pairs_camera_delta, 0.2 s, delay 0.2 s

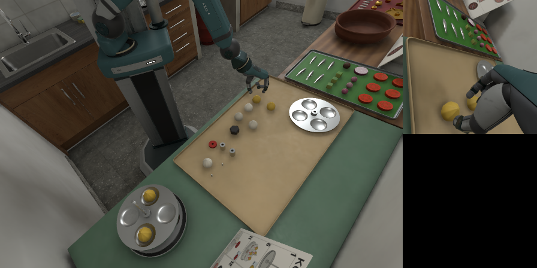R 246 -190 907, 13 66 74, 99 -1 -16, 24, tips 15 19 124, 16 74 125, 6 44 74. Camera 705, -14 -60 -79

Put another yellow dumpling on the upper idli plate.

position x=+2 y=+4 z=+7 rotation rx=+0.0 ry=+0.1 rz=+0.2 grip=+7 thumb thumb_x=+0 thumb_y=-5 thumb_z=+0 index index_x=+0 index_y=+6 index_z=+0 middle middle_x=+0 middle_y=+0 middle_z=+0
